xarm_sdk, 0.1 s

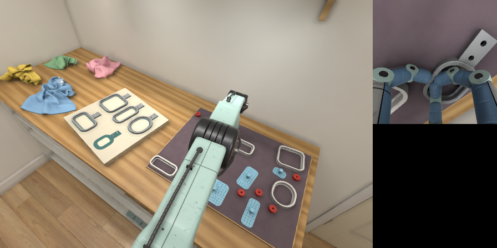R 742 113 831, 21 6 -98, 94 27 22, 3, tips 0 -14 132, 6 5 132, -6 5 132. Base. Camera 81 -34 1551, 60 34 -72, 53 -84 4
arm.set_servo_cartesian([742.0, 113.1, 831.2, 167.2, 0.0, 106.2])
arm.set_gripper_position(18)
arm.move_thumb(0.0, -14.3, 132.0)
arm.move_index(5.5, 4.6, 131.7)
arm.move_middle(-5.5, 4.5, 131.8)
base.move(0.0, 0.0, 0.0)

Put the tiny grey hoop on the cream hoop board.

arm.set_servo_cartesian([742.1, 113.0, 830.0, 167.2, 0.0, 106.2])
arm.set_gripper_position(58)
arm.move_thumb(0.0, 3.4, 118.3)
arm.move_index(-15.2, -8.4, 108.9)
arm.move_middle(15.5, -8.5, 109.8)
base.move(0.0, 0.1, 0.0)
